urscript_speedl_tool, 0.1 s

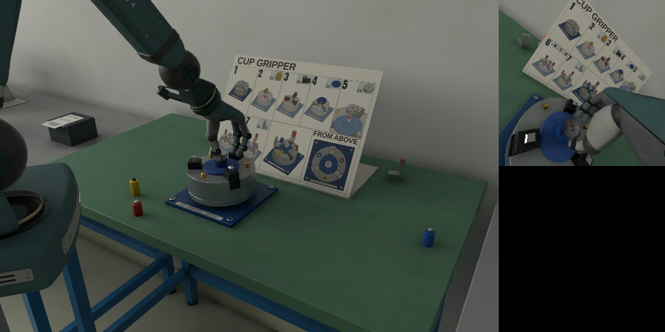R -59 389 878, -1 100 0, 76 1 65, 36, tips 11 20 124, 23 71 125, 6 71 125. Base. Camera 505, -1 43 90, 100 3 0

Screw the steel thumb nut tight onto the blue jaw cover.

speedl(in_tool([0.113, -0.004, 0.003, -0.04, 0.00, -0.25]), a=5)
rq_move(162)
set_thumb([0.000, 0.000, 0.000])
set_index([0.000, 0.000, 0.000])
set_middle([0.000, 0.000, 0.000])
set_base([0.000, 0.000, 0.00])
